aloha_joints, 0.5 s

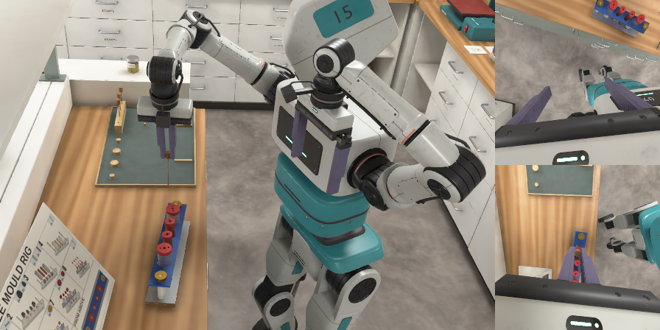R joints 127 30 -107 91 -58 100 -3, 435 -163 295, -7 -10 -99, -86 51 1, 14. L joints 161 47 -104 105 -32 114 -115, 252 215 455, 0 0 -100, 0 -100 0, 128. Torso joints 399. Base. Camera 870 970 1169, -41 -69 -60, -88 47 7
[2.813, 0.812, -1.822, 1.824, -0.556, 1.985, -2.012, 1.00, 2.216, 0.518, -1.862, 1.580, -1.017, 1.748, -0.048, 0.11, 0.399, 0.000, 0.000, 0.000]

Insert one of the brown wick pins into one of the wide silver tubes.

[2.813, 0.813, -1.822, 1.824, -0.555, 1.986, -2.012, 1.00, 2.140, 0.435, -1.869, 1.599, -1.048, 1.645, 0.032, 0.00, 0.399, 0.000, 0.000, 0.000]
